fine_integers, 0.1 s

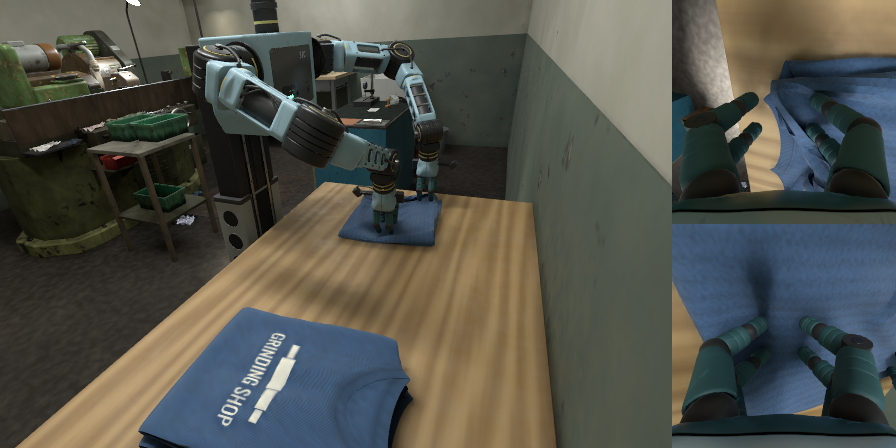R 360 29 26, -2 25 -97, -6 97 25, 30, tips 18 -23 132, 19 23 131, -19 23 131, -19 -23 131. L 427 274 36, -1 20 -98, 6 -98 -20, 50, tips 19 33 131, 19 -33 131, -19 -33 131, -19 33 131. Base. Camera 633 -865 536, -39 79 -47, 91 41 -6
35997,2912,2606,1027,-31077,-3899,2989,1828,-2306,13176,1857,2303,13104,-1857,2302,13100,-1857,-2320,13113,42681,27400,3598,-29381,-973,123,4999,1877,3307,13051,1857,-3312,13096,-1857,-3291,13125,-1857,3327,13121,0,0,0

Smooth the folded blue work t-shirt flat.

35997,2947,2112,1015,-31066,-4021,3288,1810,-2620,13290,1857,2328,13145,-1857,2327,13141,-1857,-2624,13219,42689,28978,3528,-29357,-988,129,4956,1805,3297,13062,1857,-3349,13176,-1857,-3340,13131,-1857,3332,13115,-1,17,2
